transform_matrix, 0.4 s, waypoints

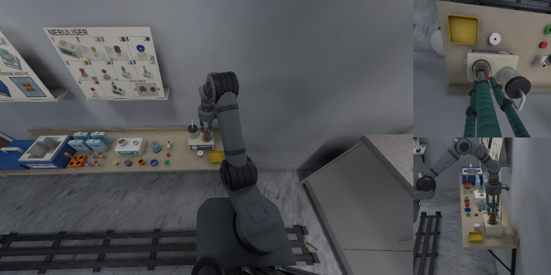R 601 148 151, 0 0 -100, -72 69 0, 37. Camera 15 167 842, 61 -2 -79, -3 -100 0
matrix: -0.695 -0.719 0.000 0.601 -0.719 0.695 0.004 0.148 -0.002 0.003 -1.000 0.151; gripper: 0.037

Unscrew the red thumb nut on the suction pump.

matrix: -0.897 -0.442 -0.002 0.600 -0.442 0.897 0.002 0.148 0.001 0.002 -1.000 0.151; gripper: 0.022
